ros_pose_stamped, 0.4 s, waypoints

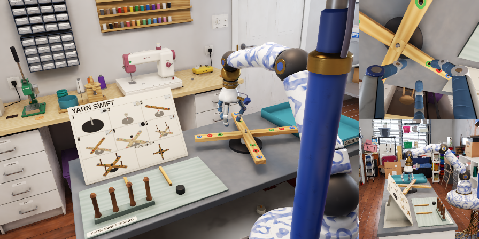R 608 71 132, 7 2 -100, 6 100 2, 57, tips 0 -37 146, 31 18 147, -31 18 146. Base. Camera -421 426 641, 90 -13 -42, -18 -98 -8
pose: {position: {x: 0.6081, y: 0.0711, z: 0.1324}, orientation: {x: 0.031, y: 0.999, z: 0.009, w: 0.035}}
gripper: {position: 0.0569}
thumb: {thumb_x: 0.0000, thumb_y: -0.0374, thumb_z: 0.1464}
index: {index_x: 0.0313, index_y: 0.0181, index_z: 0.1465}
middle: {middle_x: -0.0311, middle_y: 0.0178, middle_z: 0.1464}
base: {forward: 0.0000, left: 0.0000, turn_left: 0.000}

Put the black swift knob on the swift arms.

pose: {position: {x: 0.5253, y: 0.1565, z: 0.1346}, orientation: {x: 0.005, y: 0.997, z: 0.028, w: 0.069}}
gripper: {position: 0.0534}
thumb: {thumb_x: 0.0000, thumb_y: -0.0340, thumb_z: 0.1465}
index: {index_x: 0.0287, index_y: 0.0166, index_z: 0.1469}
middle: {middle_x: -0.0290, middle_y: 0.0168, middle_z: 0.1467}
base: {forward: -0.0001, left: -0.0001, turn_left: 0.000}
